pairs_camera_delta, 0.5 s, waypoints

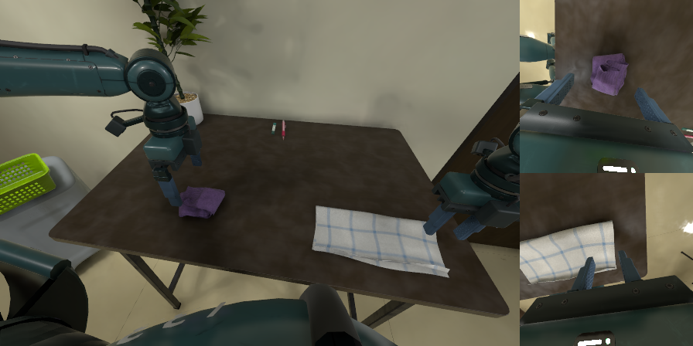R 350 107 389, 0 73 68, 98 13 -14, 43. L -155 12 441, 1 74 68, 11 -67 73, 110. Base. Camera 1156, 0 -73 -68

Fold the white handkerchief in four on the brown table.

R: position x=-1 y=+43 z=+34 rotation rx=+0.5 ry=+1.9 rz=+5.1 | L: position x=+0 y=+0 z=+0 | base forward=+0 left=+0 turn_left=+0.0
